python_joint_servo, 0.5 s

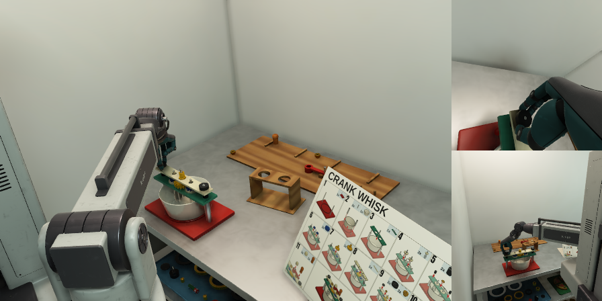R joints -55 92 25 4 -55 -5, 382 516 1009, -1 0 -100, 52 86 -1, 22, tips 13 27 122, 24 64 123, 6 65 123, -8 31 75, -17 31 66. Torso joints 696. Base. Camera -40 -710 1701, 42 78 -47, 84 -52 -11
arm.servo_j([-0.955, 1.599, 0.025, 0.065, -0.964, -0.088])
arm.gripper.move(0.022)
arm.move_thumb(0.013, 0.027, 0.122)
arm.move_index(0.024, 0.064, 0.123)
arm.move_middle(0.006, 0.065, 0.123)
arm.move_ring(-0.008, 0.031, 0.075)
arm.move_little(-0.017, 0.031, 0.066)
torso.move(0.696)
base.move(0.000, 0.000, 0.000)

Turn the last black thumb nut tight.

arm.servo_j([-1.154, 1.597, 0.069, -0.603, -1.354, 1.243])
arm.gripper.move(0.007)
arm.move_thumb(0.018, 0.043, 0.117)
arm.move_index(0.023, 0.055, 0.121)
arm.move_middle(0.006, 0.056, 0.120)
arm.move_ring(-0.008, 0.029, 0.069)
arm.move_little(-0.016, 0.030, 0.059)
